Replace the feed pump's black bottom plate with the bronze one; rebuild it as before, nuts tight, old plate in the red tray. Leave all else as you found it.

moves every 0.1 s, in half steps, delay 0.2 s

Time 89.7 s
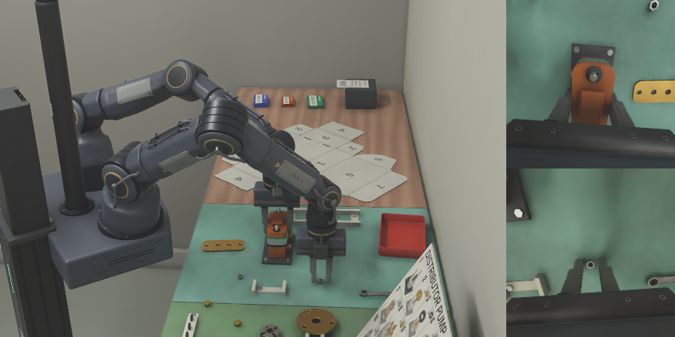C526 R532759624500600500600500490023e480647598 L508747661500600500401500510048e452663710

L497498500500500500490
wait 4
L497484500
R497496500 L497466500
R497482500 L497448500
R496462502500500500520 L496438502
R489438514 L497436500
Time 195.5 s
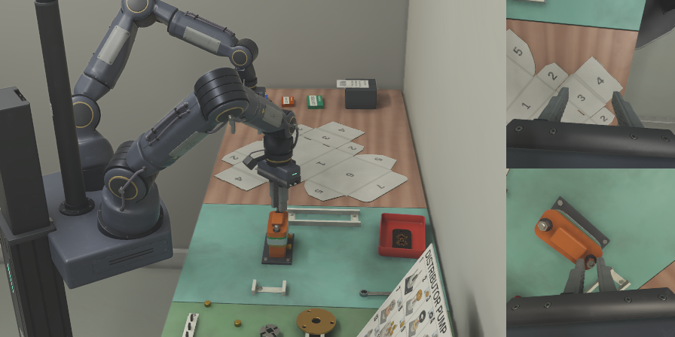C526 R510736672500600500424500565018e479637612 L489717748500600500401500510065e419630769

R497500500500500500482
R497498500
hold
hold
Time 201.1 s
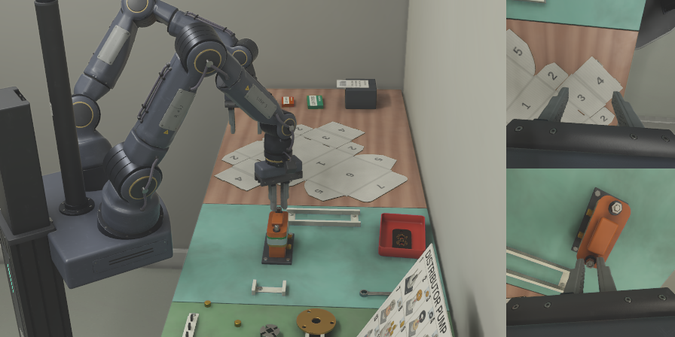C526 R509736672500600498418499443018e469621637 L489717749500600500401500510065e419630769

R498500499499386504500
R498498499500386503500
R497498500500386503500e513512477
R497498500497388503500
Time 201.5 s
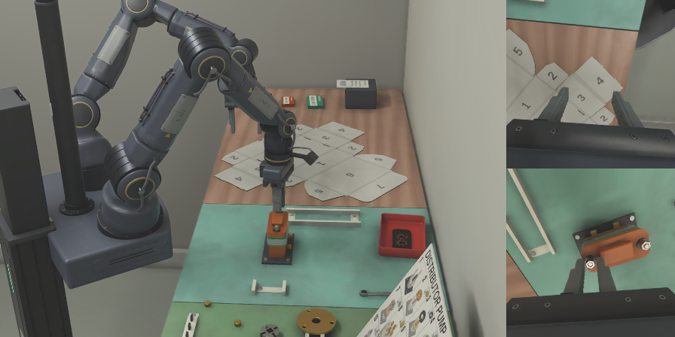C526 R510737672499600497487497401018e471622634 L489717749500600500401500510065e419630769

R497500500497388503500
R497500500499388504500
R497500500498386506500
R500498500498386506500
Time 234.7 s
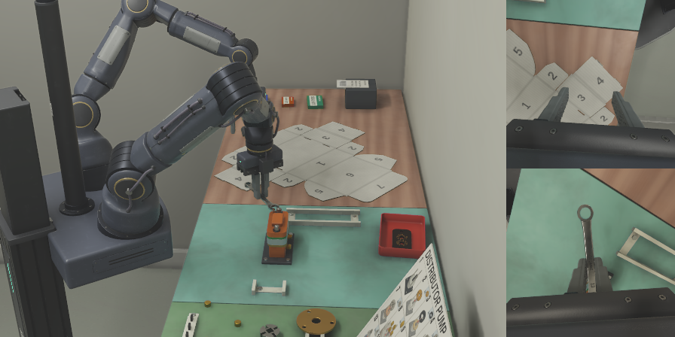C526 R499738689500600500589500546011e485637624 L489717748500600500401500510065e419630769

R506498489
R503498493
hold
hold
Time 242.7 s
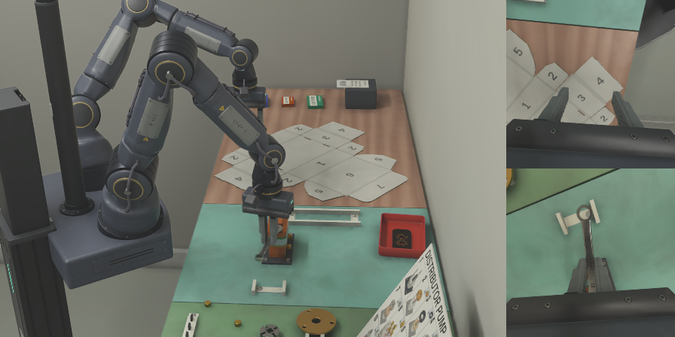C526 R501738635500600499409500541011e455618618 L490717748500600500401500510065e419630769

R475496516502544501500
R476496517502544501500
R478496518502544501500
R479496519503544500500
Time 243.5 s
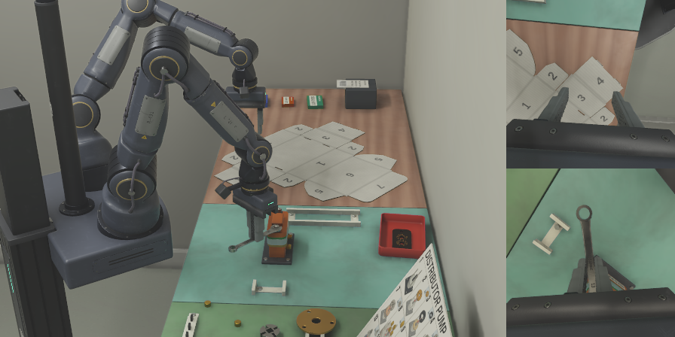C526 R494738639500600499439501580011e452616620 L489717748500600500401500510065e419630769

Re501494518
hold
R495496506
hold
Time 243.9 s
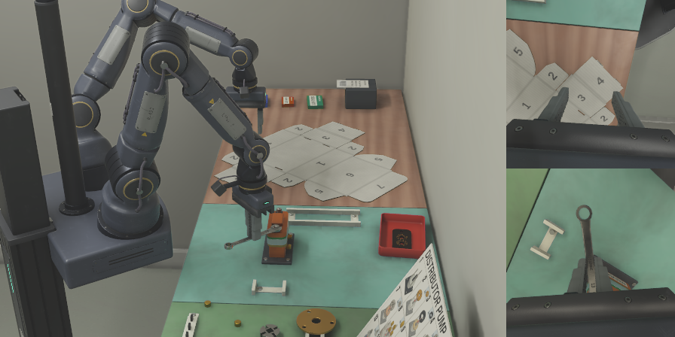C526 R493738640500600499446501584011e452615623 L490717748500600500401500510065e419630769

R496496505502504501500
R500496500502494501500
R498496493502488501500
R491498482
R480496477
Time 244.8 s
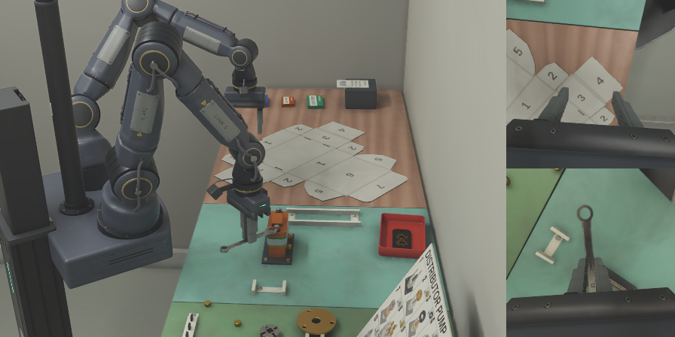C526 R490736635499600500441500580011e446614620 L489717748500600500401500510065e419630769

R536478488500428500500
R551490485500406500500
R556496481500398500500
R556500481501398498500
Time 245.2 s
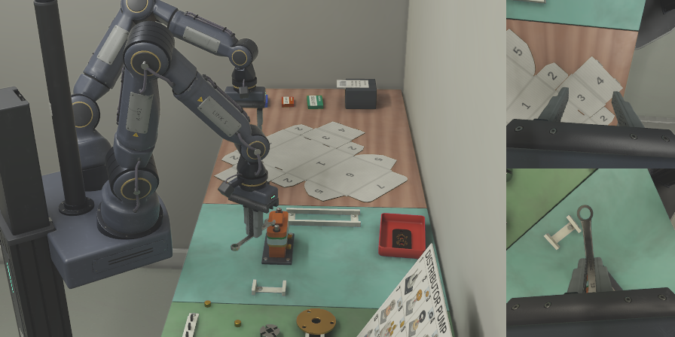C526 R497731632499600500410499544011e446614620 L489717749500600500401500510065e419630769

R555502483501398498500
R555504483498394499500
R555504483498396499500
R553504481500396500500
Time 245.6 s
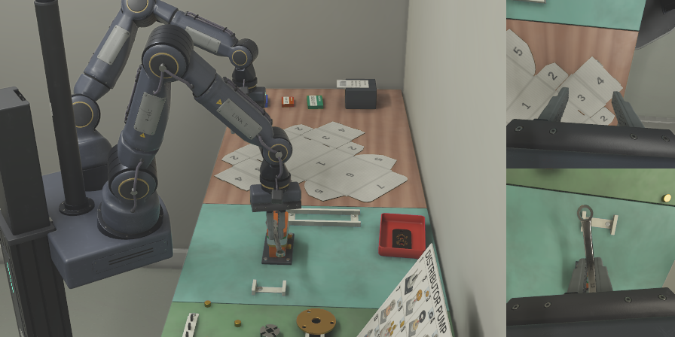C526 R509732629500600500404500471011e455617621 L489717748500600500401500510065e419630769

R556504481500394500500
R555506483501396498500
R553506481501396498500
R553508481500396500500
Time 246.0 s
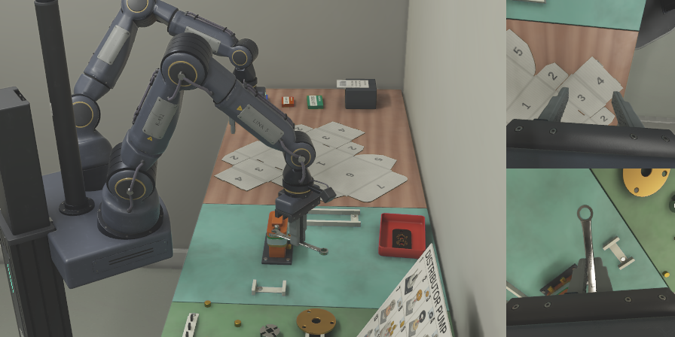C526 R522733625500600500452500412011e464622620 L489717748500600500401500510065e419630769

R553508481498394499500e539536477
R554510484498396499500
R555510483501394498500
R552510483500396500500
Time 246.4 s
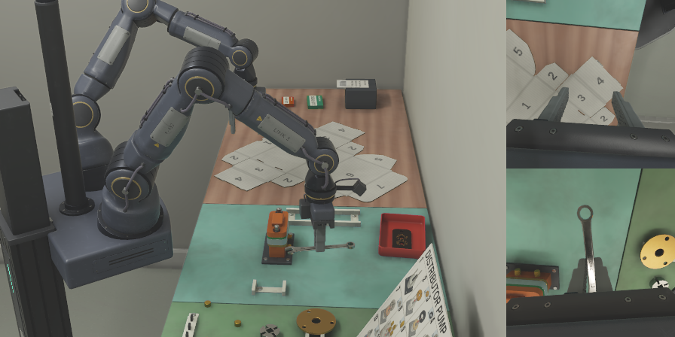C526 R534736621500600500527500404011e472629616 L489718748500600500401500510065e419630769

R553510481498394499500
R552512483500398497500
R552512483501396498500
R553514481500394500500
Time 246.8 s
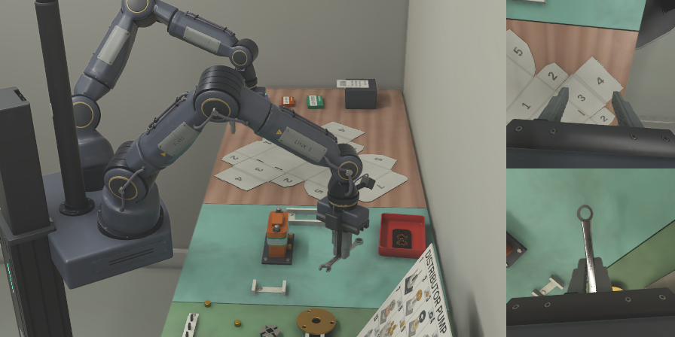C526 R546739617500600500586500449011e480637611 L489717748500600500401500510065e419630769

R554516484498396499500
R551518485498396499500
R551518485500396500500
R552522483501396498500
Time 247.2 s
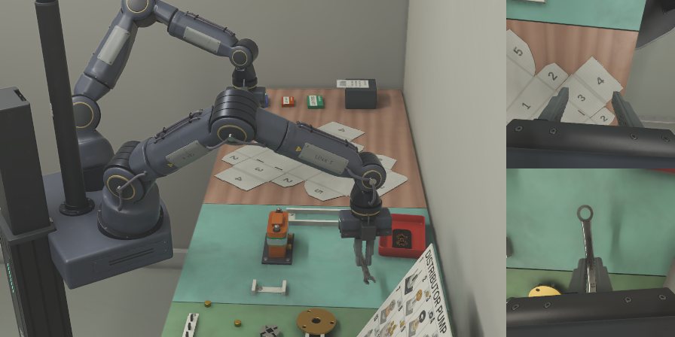C526 R558742614500600500597500523011e487649608 L490717748500600500401500510065e419630769

R548526485501398498500
R545530485500396497500
R540536486498396499500
R529540490498410499500
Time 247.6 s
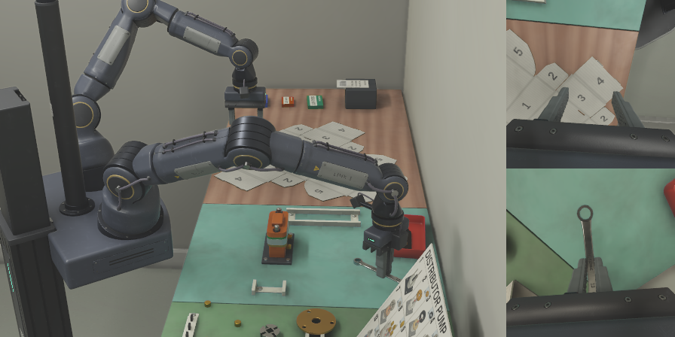C526 R569748611500600500554500584011e495664607 L490717748500600500401500510065e419630769

R514542498500440500500e515562494
R504538501501466498500e504564475
R498528499501484498500e498546478
R498514499498494499517e501524493
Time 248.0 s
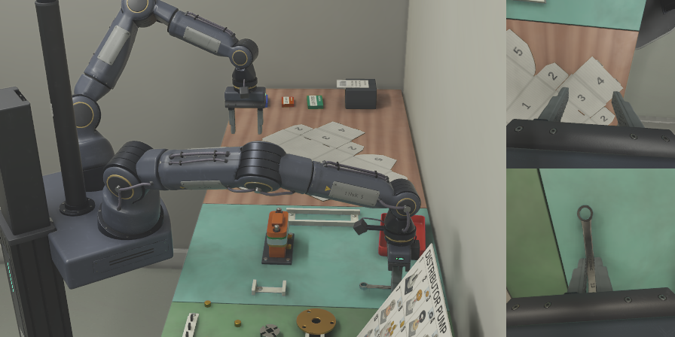C526 R574758609500600500509500600011e498677605 L489717748500600500401500510065e419630769

Re503510503
R497500500500500500500
hold
hold
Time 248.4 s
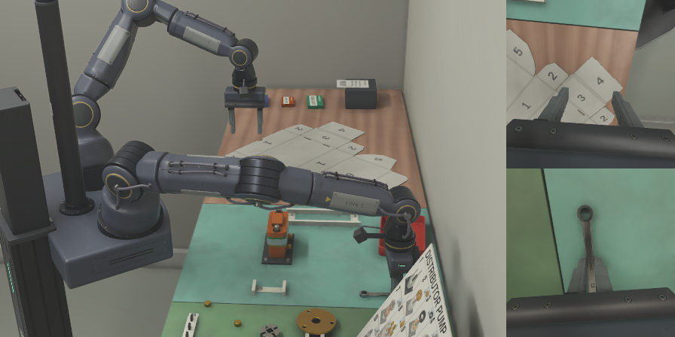C526 R574760609500600500506500600011e498680604 L489718748500600500401500510065e419630769

hold
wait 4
R496496502
hold
R496496502
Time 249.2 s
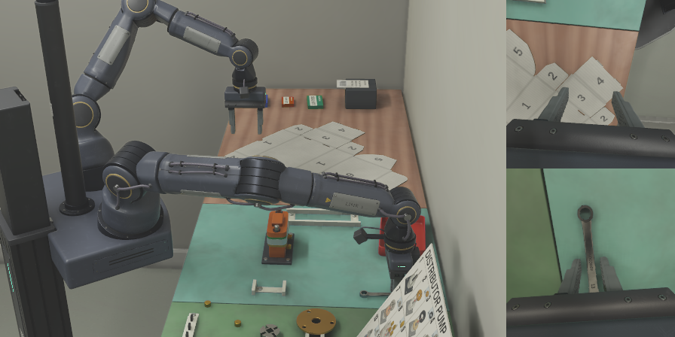C526 R574760609500600500506500600028e498680603 L489717748500600500401500510065e419630769

hold
hold
R499494502
R499478502
R496458502500500500538
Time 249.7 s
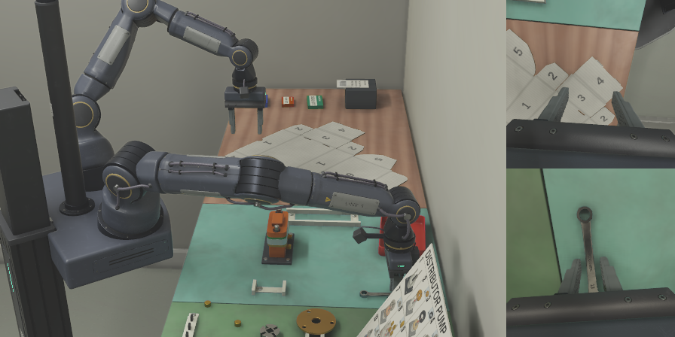C526 R573760609500600500506500600028e498680603 L489717748500600500401500510065e419630769

R490428502
R483406502
R469394503
R455400505
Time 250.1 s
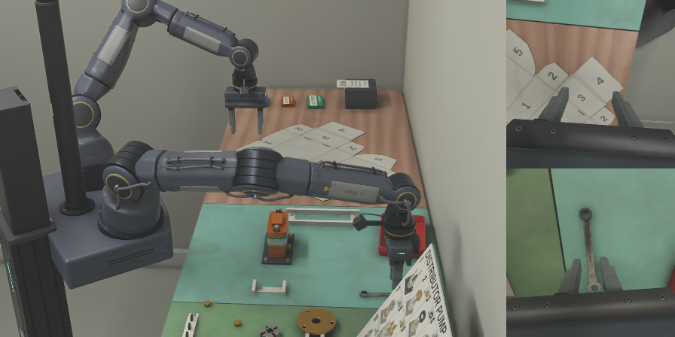C526 R572746609500600500506500600028e495671603 L490717748500600500401500510065e419630769

R457426506
R463456504
R479480504
hold
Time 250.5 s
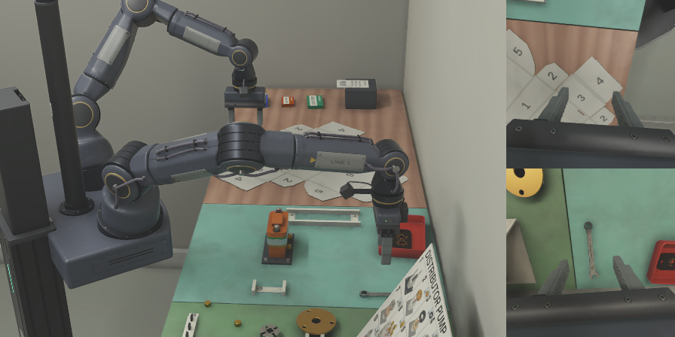C526 R564731610500600500506500600066e488658599 L489717748500600500401500510065e419630769

hold
hold
hold
hold
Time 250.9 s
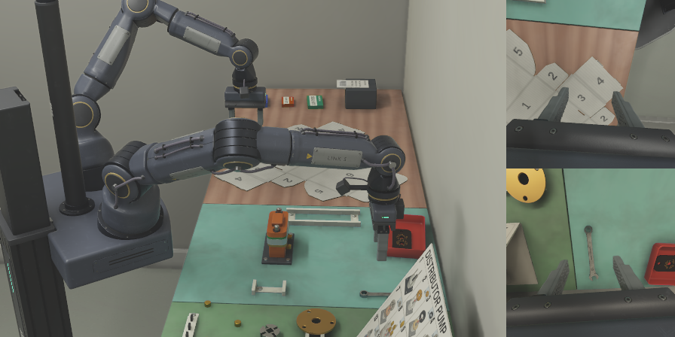C526 R563730610500600500506500600066e487657599 L490717748500600500401500510065e419630769

hold
hold
hold
hold
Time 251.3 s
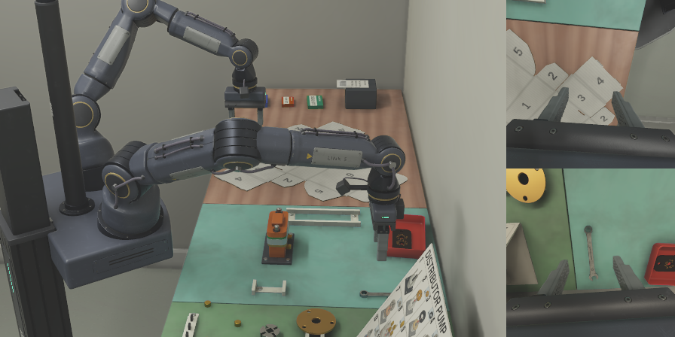C526 R563730610500600500506500600066e487657599 L489717748500600500401500510065e419630769

hold
hold
hold
hold
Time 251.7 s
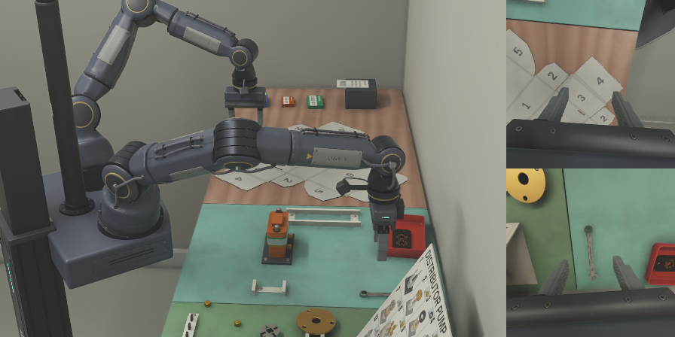C526 R563730610500600500506500600066e487657599 L489717748500600500401500510065e419630769

done
